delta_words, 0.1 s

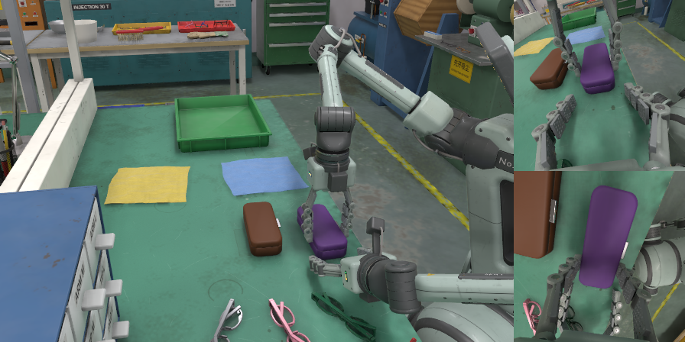R 142 556 832, 0 100 0, 98 0 20, 65. L 157 576 764, -22 44 87, 97 0 25, 90. Camera 599, 0 45 89, 100 0 0

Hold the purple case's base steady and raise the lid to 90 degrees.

R left 1 down 1 away 1 close 15 L left 3 down 5 away 11 tipaway 0
